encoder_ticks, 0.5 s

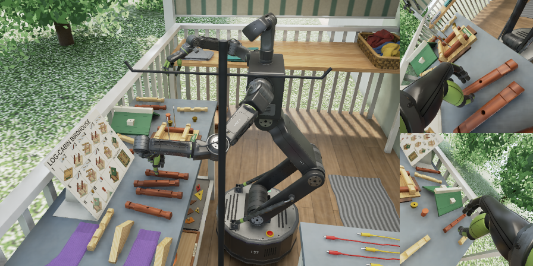R joints 84 61 -68 103 84 -56 9, 550 -218 234, 19 15 -97, 81 54 24, 36, tips 15 21 125, 24 72 125, 7 73 125, -10 41 66, -21 39 60. L joints 49 55 -30 60 96 -103 -94, 464 432 43, 0 0 -100, 3 100 0, 36, tips 15 -21 124, 23 -73 125, 6 -72 125, -10 -40 66, -21 -39 60. Torso joints 385. Base. Camera 59 1535 942, 16 -83 -53, -98 -17 -3
3001,2737,1278,3217,3003,1406,2154,36,15,21,125,24,72,125,7,73,125,-10,41,66,-21,39,60,2602,2671,1705,2730,3137,879,978,36,15,-21,124,23,-73,125,6,-72,125,-10,-40,66,-21,-39,60,385,0,0,2048

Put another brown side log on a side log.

3001,2738,1278,3218,3003,1406,2155,36,15,22,125,24,72,125,6,73,125,-10,41,65,-21,39,60,2580,2661,1703,2712,3129,902,951,36,15,-21,124,23,-73,125,6,-72,125,-10,-40,66,-21,-39,59,385,0,0,2048
